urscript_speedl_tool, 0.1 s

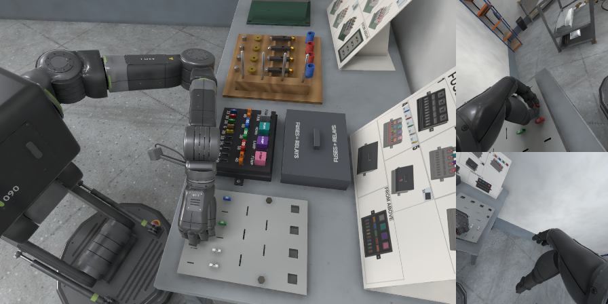R -283 334 26, 0 100 0, 90 0 -43, 96, tips 15 -12 123, 21 106 124, 4 106 125, -13 107 122, -28 104 102. L -114 638 241, 0 100 -7, 17 6 98, 3, tips 15 -35 124, 24 -54 125, 7 -54 125, -10 -40 66, -22 -39 60. Base. Camera 655, -5 81 59, 100 6 0

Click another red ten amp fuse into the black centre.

speedl(in_tool([0.000, 0.000, 0.000, 0.00, 0.00, 0.00]), a=5) # right
rq_move(0) # right
set_thumb([0.000, 0.000, 0.000]) # right
set_index([0.000, 0.000, 0.000]) # right
set_middle([0.000, 0.000, 0.000]) # right
set_ring([0.000, 0.000, 0.000]) # right
set_little([0.000, 0.000, 0.000]) # right
speedl(in_tool([-0.001, 0.007, -0.080, 0.00, 0.00, 0.00]), a=5) # left
rq_move(255) # left
set_thumb([0.004, -0.028, -0.008]) # left
set_index([-0.001, 0.012, -0.003]) # left
set_middle([-0.005, 0.014, -0.003]) # left
set_ring([0.000, 0.000, -0.010]) # left
set_little([0.000, 0.000, -0.010]) # left
set_base([0.000, 0.000, 0.00])
